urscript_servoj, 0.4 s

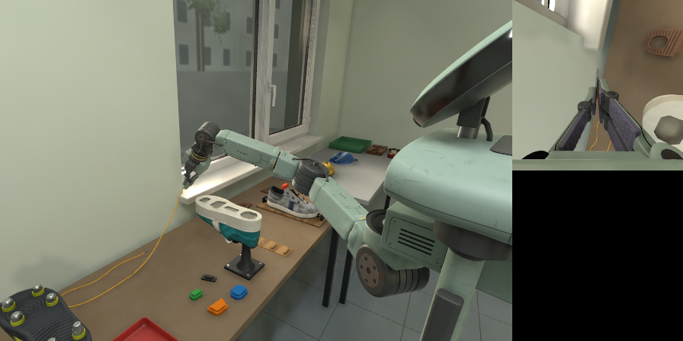R joints 31 101 -78 63 -103 79 102, 982 17 1009, 53 1 -85, -79 -36 -49, 3. Torso joints 621. Base. Camera 69 594 1439, 65 -68 -33, -71 -70 3
servoj([0.5326, 1.7644, -1.3537, 1.0915, -1.7895, 1.3787, 1.7725])
rq_move(250)
set_torso([0.621])
set_base([0.000, 0.000, 0.0000])

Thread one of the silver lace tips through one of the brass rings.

servoj([0.5328, 1.7639, -1.3538, 1.0906, -1.7894, 1.3784, 1.7717])
rq_move(255)
set_base([0.000, -0.005, 0.0019])
